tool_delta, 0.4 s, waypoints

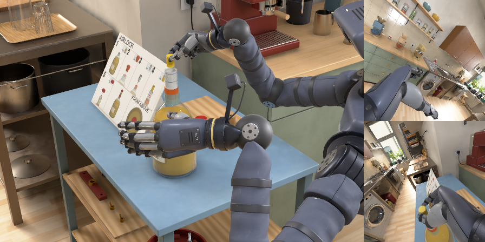R -48 630 1528, -82 57 -10, -12 0 99, 9, tips 15 30 124, 15 62 125, 7 45 62, -10 42 56, -22 42 51. L -85 554 997, -61 22 76, 79 11 61, 96, tips 15 12 123, 21 -106 124, 4 -106 125, -13 -107 122, -28 -104 102. Base. Camera 1799, -1 49 87, 100 3 0

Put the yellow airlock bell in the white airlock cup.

R492500506500497500491t501509498i502490497m500500500r501499500l501499501 L500501500 B500500500
